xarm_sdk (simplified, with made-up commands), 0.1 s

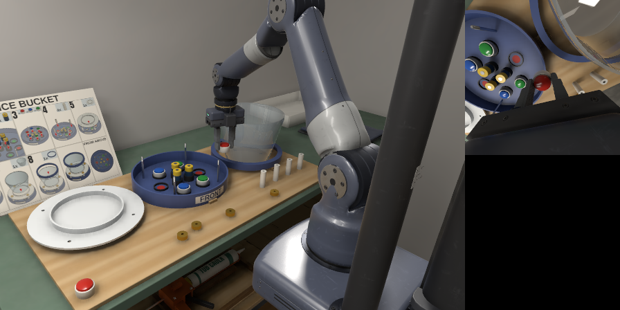R 551 -115 128, 0 0 -100, -32 -95 0, 36. Base. Camera -206 607 583, 64 -64 -42, -69 -72 4
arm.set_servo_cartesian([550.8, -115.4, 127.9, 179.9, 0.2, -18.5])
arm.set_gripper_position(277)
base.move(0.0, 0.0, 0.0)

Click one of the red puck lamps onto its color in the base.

arm.set_servo_cartesian([588.3, -82.5, 119.1, 180.1, 0.3, -22.5])
arm.set_gripper_position(11)
base.move(0.2, 0.1, 0.0)
